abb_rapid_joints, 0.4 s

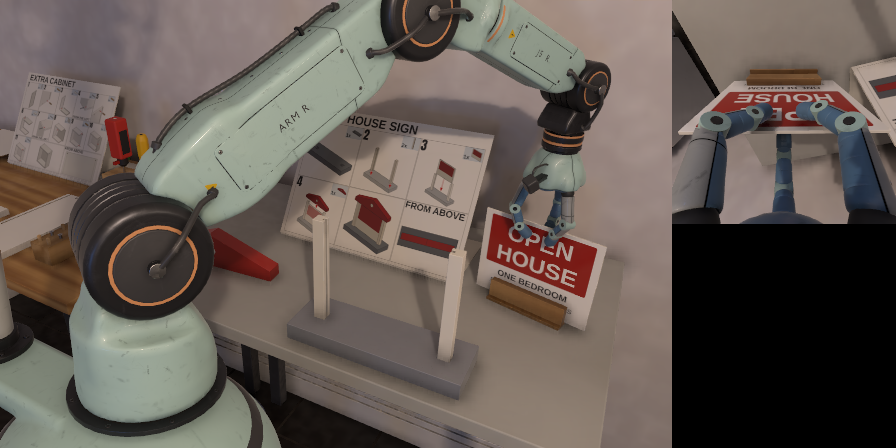R joints 30 46 63 4 65 -77, 540 -313 162, -1 1 -100, 70 71 0, 30, tips 0 -22 147, 20 12 147, -20 11 147. Torso joints 285. Base. Camera -337 -396 595, 78 43 -46, 48 -87 0
MoveAbsJ [29.9,46.1,63.4,4.4,64.9,-76.8], vmax, fine, tool0;
g_MoveTo 29.6;
Set_thumb [0.0,-22.3,146.7];
Set_index [20.2,11.5,146.8];
Set_middle [-19.7,11.3,146.9];
Set_torso [284.8];
Set_base [0.0,0.0,0.0];

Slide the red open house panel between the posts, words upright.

MoveAbsJ [29.9,46.2,63.6,4.4,64.6,-76.8], vmax, fine, tool0;
g_MoveTo 13.4;
Set_thumb [0.0,-14.3,146.7];
Set_index [12.5,7.2,146.8];
Set_middle [-11.8,6.6,146.8];
Set_base [0.0,0.1,0.0];
